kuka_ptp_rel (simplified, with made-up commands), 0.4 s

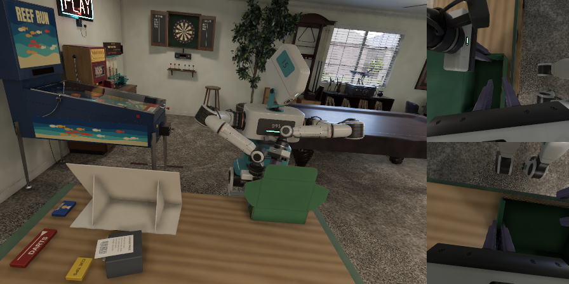R joints 111 32 -122 106 -77 66 -112, 437 -144 862, 0 0 -100, 2 100 0, 9. L joints 107 15 -98 124 -102 71 33, 361 -50 947, 34 -25 -91, -93 -20 -30, 28. Torso joints 327. Base. Camera 1368 -394 1548, -92 4 -38, 1 100 9

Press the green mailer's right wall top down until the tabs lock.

R: GRIP(0.0)
L: PTP_REL {A1 -3.81, A2 -6.84, A3 0.41, A4 -0.07, A5 -14.21, A6 3.93, A7 32.92}
